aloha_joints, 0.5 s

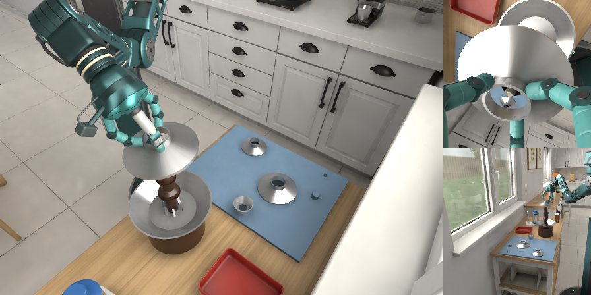R joints 112 56 76 45 -100 155, -21 -546 365, 28 -1 -96, -46 88 -14, 47, tips 0 -38 152, 17 10 147, -33 19 152. Torso joints 716. Base. Camera 29 -981 750, 16 69 -71, 98 -22 0
[1.963, 0.975, 1.324, 0.781, -1.752, 2.712, 0.32, 0.000, -0.038, 0.152, 0.017, 0.010, 0.147, -0.033, 0.019, 0.152, 0.716, 0.000, 0.000, 0.000]

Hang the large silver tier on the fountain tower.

[1.987, 0.887, 1.261, 0.824, -1.648, 2.623, 0.22, 0.000, -0.012, 0.143, 0.008, 0.005, 0.143, -0.006, -0.004, 0.138, 0.716, 0.000, 0.000, 0.000]
